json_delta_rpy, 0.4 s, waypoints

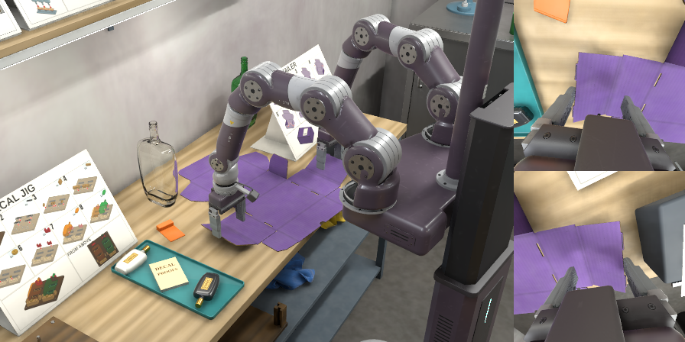R 464 -236 834, 1 4 -100, -1 -100 -4, 87. L 469 237 834, 0 -4 -100, 0 -100 4, 86. Base. Camera -522 1204 1882, 57 -63 -53, -74 -67 -1

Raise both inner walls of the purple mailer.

{"right": {"position": {"x": 0.5, "y": 30.4, "z": 32.1}, "rotation": {"roll": 0.7, "pitch": 0.1, "yaw": 0.0}, "grip": 0.91}, "left": {"position": {"x": 0.2, "y": -29.8, "z": 31.8}, "rotation": {"roll": -0.7, "pitch": 0.2, "yaw": -0.1}, "grip": 0.91}, "base": {"forward": -0.1, "left": 0.0, "turn_left": 0.0}}
